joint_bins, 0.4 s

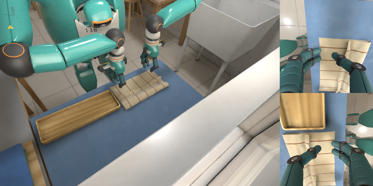R joints 76 33 -81 115 -110 85 99, 311 -21 47, 0 -1 -100, -100 1 0, 25, tips 0 -22 145, 12 20 146, -12 21 146. L joints 68 60 -79 130 -111 79 87, 304 167 50, 0 0 -100, 100 1 0, 26, tips 0 22 145, 12 -21 147, -12 -21 146. Torso joints 484. Base. Camera 775 -249 615, -49 38 -78, 57 82 5

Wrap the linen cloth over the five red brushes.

126 127 126 126 125 126 128 51 128 128 128 128 128 128 128 128 128 125 127 126 125 124 126 126 52 128 128 128 128 128 128 128 128 128 128 128 128 128
